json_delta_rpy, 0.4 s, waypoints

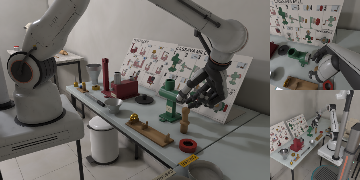R 548 -220 125, -44 47 -77, 89 9 -45, 46, tips 22 33 177, 34 101 179, 9 100 178, -14 57 94, -30 56 84. Base. Camera 18 -755 435, 47 81 -35, 87 -50 0

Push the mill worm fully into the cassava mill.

{"arm": {"position": {"x": 0.8, "y": -2.1, "z": -0.6}, "thumb": {"thumb_x": -0.1, "thumb_y": 0.2, "thumb_z": 0.0}, "index": {"index_x": 0.0, "index_y": -0.2, "index_z": -0.9}, "middle": {"middle_x": -0.1, "middle_y": -0.7, "middle_z": 0.4}, "ring": {"ring_x": -0.1, "ring_y": 0.0, "ring_z": 0.0}, "little": {"little_x": 0.1, "little_y": 0.1, "little_z": -0.2}}}
